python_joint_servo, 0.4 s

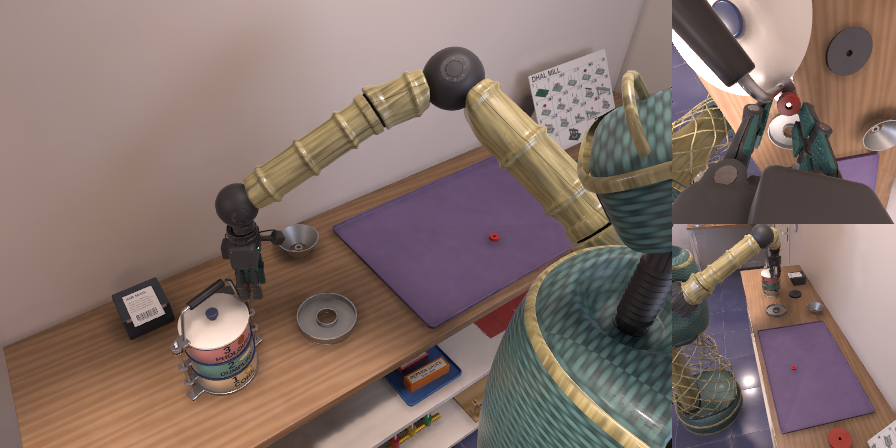R joints 121 0 54 87 -52 -62 19, 722 200 210, 0 0 -100, 74 -67 0, 37. Torso joints 728. Base. Camera -46 583 1087, 59 -49 -65, -65 -76 -3
arm.servo_j([2.118, -0.008, 0.947, 1.514, -0.903, -1.079, 0.337])
arm.gripper.move(0.037)
torso.move(0.728)
base.move(0.000, 0.000, 0.000)

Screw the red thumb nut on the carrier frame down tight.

arm.servo_j([2.075, 0.020, 0.993, 1.500, -0.955, -1.123, 0.015])
torso.move(0.729)
